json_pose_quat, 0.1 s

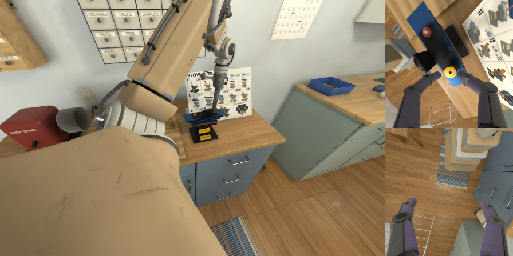R 295 -181 255, 0 0 -100, 0 100 0, 126, tips 0 -74 146, 0 74 147. L 378 516 183, -12 -10 -99, 64 76 -16, 32, tips 0 25 146, 0 -24 146. Base. Head 65 42. Camera 54 77 520, 31 67 -67, 91 -42 0
{"right": {"position": [0.295, -0.181, 0.255], "rotation": [0.001, -0.001, -1.000, 0.000], "gripper": 0.126, "thumb": [0.000, -0.074, 0.146], "index": [0.000, 0.074, 0.147]}, "left": {"position": [0.378, 0.516, 0.183], "rotation": [0.041, -0.343, -0.936, 0.070], "gripper": 0.032, "thumb": [0.000, 0.025, 0.146], "index": [0.000, -0.024, 0.146]}, "base": [0.000, 0.000, 0.000], "head": [1.134, 0.735]}

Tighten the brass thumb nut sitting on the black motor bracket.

{"left": {"position": [0.379, 0.517, 0.183], "rotation": [0.061, -0.107, -0.991, 0.058]}}
